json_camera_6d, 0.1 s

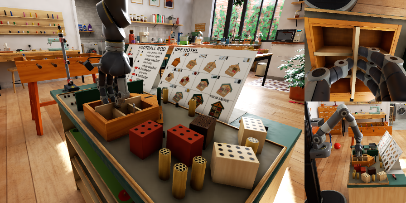R -131 -3 588, -8 90 43, -65 -37 66, 5, tips 0 -15 175, 30 13 178, 0 13 177, -30 12 177. Camera 309, 0 -93 -36
{"arm": {"position": [-0.131, -0.003, 0.588], "rotation": [-0.757, 0.224, -0.615, -0.649, -0.370, 0.665], "gripper": 0.005, "thumb": [0.000, -0.015, 0.175], "index": [0.030, 0.013, 0.178], "middle": [0.000, 0.013, 0.177], "ring": [-0.030, 0.012, 0.177]}}

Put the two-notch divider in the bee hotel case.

{"arm": {"position": [-0.131, 0.003, 0.590], "rotation": [-0.757, 0.226, -0.613, -0.649, -0.370, 0.664], "gripper": 0.000, "thumb": [0.000, -0.014, 0.175], "index": [0.030, 0.012, 0.178], "middle": [0.000, 0.011, 0.176], "ring": [-0.030, 0.011, 0.177]}}
